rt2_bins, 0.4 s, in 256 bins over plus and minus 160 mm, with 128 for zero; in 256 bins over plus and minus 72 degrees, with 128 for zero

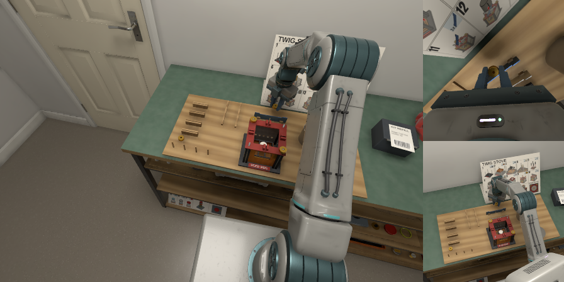R 677 18 74, 0 0 -100, -64 -77 0, 24. Camera -5 164 710, 57 11 -81, 19 -98 0

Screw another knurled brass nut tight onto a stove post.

0 109 126 144 128 128 186 213
